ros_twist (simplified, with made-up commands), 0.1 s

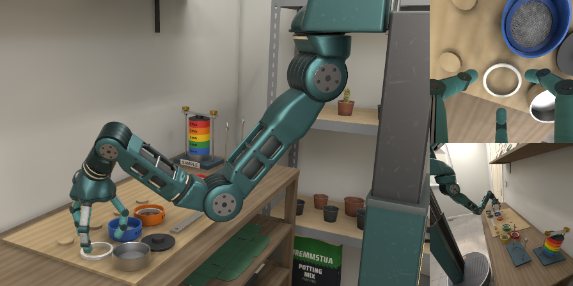R 481 279 49, 0 1 -100, -99 12 0, 81, tips 0 -49 152, 42 25 152, -43 25 152. Base. Camera -184 979 509, 45 -86 -25, -88 -47 2

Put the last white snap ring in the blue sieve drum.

twist: {linear: {x: 0.003, y: 0.002, z: -0.064}, angular: {x: 0.00, y: 0.00, z: 0.00}}
gripper: {position: 0.082}
thumb: {thumb_x: 0.000, thumb_y: 0.000, thumb_z: 0.000}
index: {index_x: 0.000, index_y: 0.000, index_z: 0.000}
middle: {middle_x: 0.000, middle_y: 0.000, middle_z: 0.000}
cmd_vel: {linear: {x: 0.000, y: 0.000}, angular: {z: 0.00}}
